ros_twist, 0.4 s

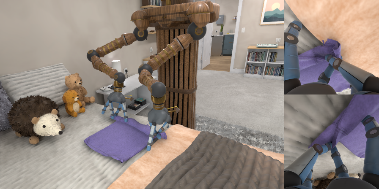R 585 -162 33, 38 0 -93, 93 1 38, 0, tips 0 -9 181, 116 0 177, 0 7 183, -115 0 177. L 620 239 34, 1 0 -100, -9 100 0, 0, tips 0 -16 170, 116 0 177, -21 11 165, -129 0 171. Base. Camera 1304 660 618, -74 -56 -37, -59 81 -7

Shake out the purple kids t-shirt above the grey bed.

right_twist: {linear: {x: -0.066, y: -0.002, z: -0.008}, angular: {x: 0.01, y: -0.11, z: 0.00}}
right_gripper: {position: 0.000}
right_thumb: {thumb_x: 0.000, thumb_y: 0.000, thumb_z: 0.000}
right_index: {index_x: 0.000, index_y: 0.000, index_z: 0.000}
right_middle: {middle_x: 0.000, middle_y: 0.000, middle_z: 0.000}
right_ring: {ring_x: 0.000, ring_y: 0.000, ring_z: 0.000}
left_twist: {linear: {x: -0.073, y: 0.002, z: -0.004}, angular: {x: 0.00, y: 0.02, z: 0.00}}
left_gripper: {position: 0.000}
left_thumb: {thumb_x: 0.000, thumb_y: 0.000, thumb_z: 0.000}
left_index: {index_x: 0.000, index_y: 0.000, index_z: 0.000}
left_middle: {middle_x: 0.000, middle_y: 0.000, middle_z: 0.000}
left_ring: {ring_x: 0.000, ring_y: 0.000, ring_z: 0.000}
cmd_vel: {linear: {x: 0.000, y: 0.000}, angular: {z: 0.000}}
